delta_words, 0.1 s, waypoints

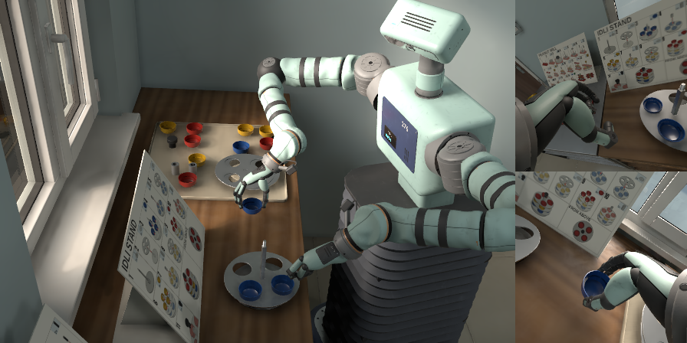R 34 999 1242, 1 95 -30, -100 0 -5, 49, tips 13 9 104, 18 71 105, 3 71 105. L 141 867 854, -20 93 31, 87 2 50, 27, tips 14 -12 90, 13 -66 91, 5 -36 62. Base. Camera 1070, 3 58 81, 100 -5 0

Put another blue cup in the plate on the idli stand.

R right 15 up 2 near 52 ccw 6 close 15t500511499i500494500m500496500 L up 1 tipaway 0 open 1t500501501i500500500m500500500 B500501500
